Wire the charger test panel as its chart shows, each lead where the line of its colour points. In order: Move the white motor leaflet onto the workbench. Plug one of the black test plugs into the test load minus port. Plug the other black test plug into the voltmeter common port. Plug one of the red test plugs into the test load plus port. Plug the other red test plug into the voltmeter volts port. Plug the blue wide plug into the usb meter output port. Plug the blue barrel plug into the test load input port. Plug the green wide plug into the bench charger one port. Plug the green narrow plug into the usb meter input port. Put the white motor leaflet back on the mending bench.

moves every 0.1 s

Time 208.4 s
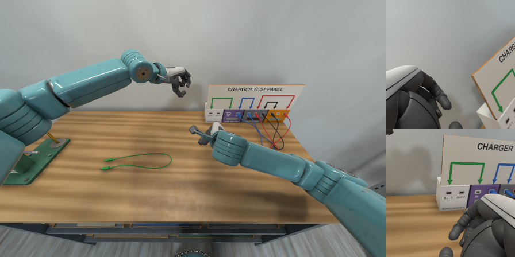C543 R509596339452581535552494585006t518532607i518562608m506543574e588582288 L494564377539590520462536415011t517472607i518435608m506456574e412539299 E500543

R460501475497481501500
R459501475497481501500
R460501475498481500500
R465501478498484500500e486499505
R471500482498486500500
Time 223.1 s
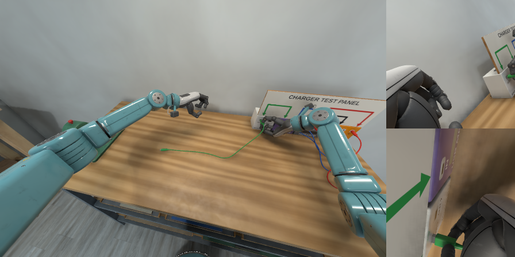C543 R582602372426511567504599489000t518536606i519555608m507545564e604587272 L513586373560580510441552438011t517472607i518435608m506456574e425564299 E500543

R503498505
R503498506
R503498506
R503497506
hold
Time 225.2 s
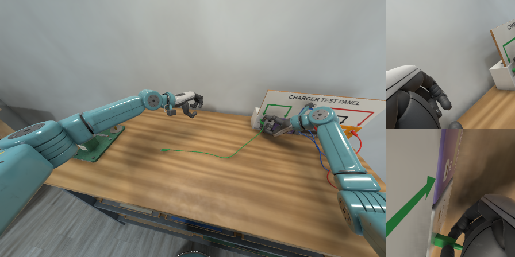C543 R582602372427511567504599489002t518535606i518558609m507545563e604587273 L506585370555583511447545428011t517472607i518435608m506456574e416558298 E500543

R513495489t501497499i500502499 L481495491494491503500
R520492481500500498500t500493501i499509499m500499504 L478494490493490504500e479479494
R523488477499500496500t499494501i499509498m500498507 L476494490491489503500e480482493
R519482479498499490500i499506499m500498507 L475493490491488503500
R511477483498498485500i500501500m500499507 L475494490491487503500
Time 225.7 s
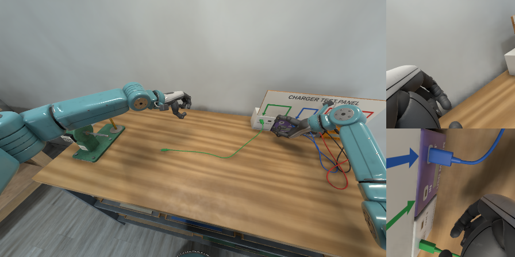C543 R592597364428517567512599488012t518528607i517567607m507543569e611585266 L495582366548587510458533415011t517472607i518435608m506456574e405549295 E500543

R503477486498495482500 L475493490491487502500
R496481488498493482500i500499500 L475493489491488502500
R486489491499490484500m500501502 L475493490492488502500
R477497493500487487500 L475494490491488501500
R470501495500484489500 L475495490491488501500
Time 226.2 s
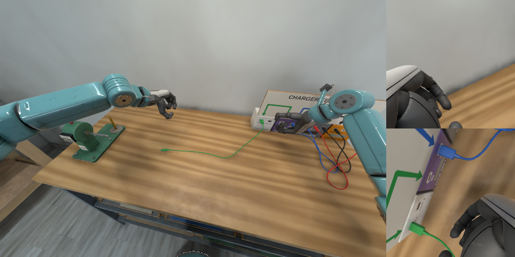C543 R586590357427542554544589491012t517528607i517566608m507544574e615579267 L480579359544590506481516403011t517472607i518435608m506456574e396545289 E500543

R468502495501483490500 L475494490491488501500
R468503495502484490500 L475494490491488501500e487488490
R467504495503484490500 L475494489491488500500
R467504495503484490500 L475494489491488500500
R467503495504484490500 L474494490491489500500
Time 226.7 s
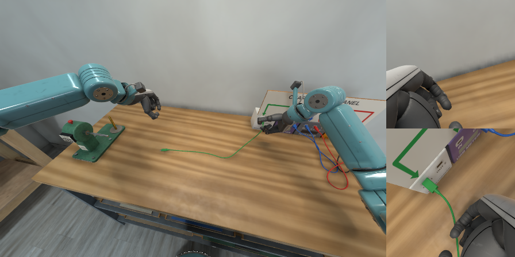C543 R568592353423554533560579511012t517528607i517566608m507544574e611579272 L466576353542591501504500400011t517472607i518435608m506456574e389541284 E500543

R467503494504483490500 L474494490491489499500
R467503494505483491500 L474494490491488498500
R467504495505484491500 L474494490491488498500
R466504495506484491500 L474494490491488498500
R466503494506484492500 L474494490491488498500
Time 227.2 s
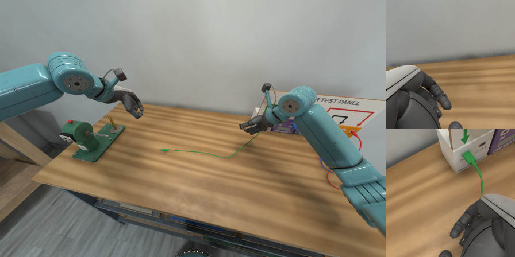C543 R550595349426565516566565538012t517528607i517566608m507544574e605580277 L452572348546589496525483405011t517472607i518435608m506456574e383538277 E500543

R467504494507484492500 L474494489491488498500
R467504494508484492500 L474494489491488497500
R466504494508484493500 L474495490492489497500e490495486
R466504493508484494500e490500508 L476495491493490497500e491494487
R466504493508484494500 L479496492493491497500
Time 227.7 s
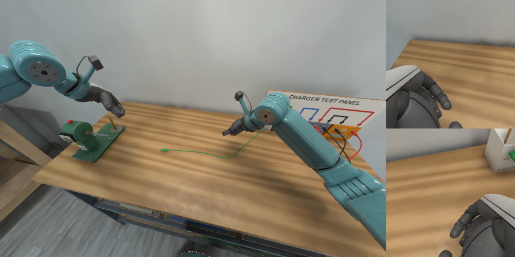C543 R533597345432574504558549565012t517528607i517566608m507544574e599581281 L439569342552585494542468415011t517472607i518435608m506456574e378536270 E500543

R466503494509484494500 L483496493494492497500
R466504494510484495500 L484497494495493498500
R466504493510484495500 L485497494496493498500
R466504493510484496500 L486497494496494498500
R466504493510484497500 L491498496497496499500
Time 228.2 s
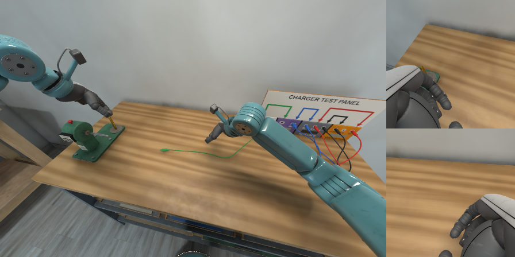C543 R514599341439579499539531587012t517528607i517566608m507544574e592583285 L431567339557582494551459424011t517472607i518435608m506456574e375536265 E500543

R466505493510484497500
R467505493511484498500 L500500500500500500500
R467504493511484498500e489502503
R469504493510486499500e490501503
R472503494509488500500
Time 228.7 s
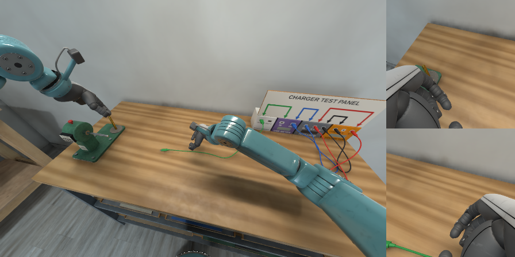C543 R497602338443582498513512598012t517528607i517566608m507544574e586584287 L431567339557582494551459425011t517472607i518435608m506456574e375536265 E500543

R476503495507489500500
R480503496507490500500
R481503496506491501500
R483503496505492501500
R489502498504495501500
